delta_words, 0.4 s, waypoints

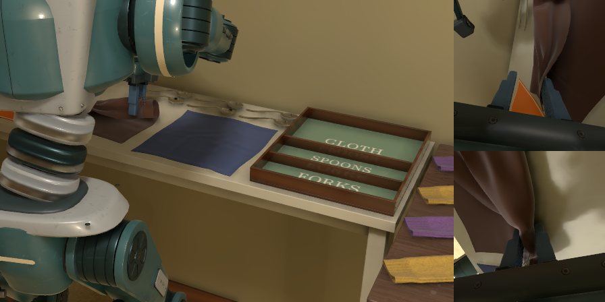R -217 698 1545, -10 97 -24, 42 26 87, 18. L -358 656 1538, 40 43 81, -18 90 -39, 38. Base. Camera 719, 0 46 89, 100 -1 0

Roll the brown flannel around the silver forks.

R right 0 tipaway 0 close 2 L right 1 up 19 away 1 tipnear 11 tipleft 6 open 9 B500500500
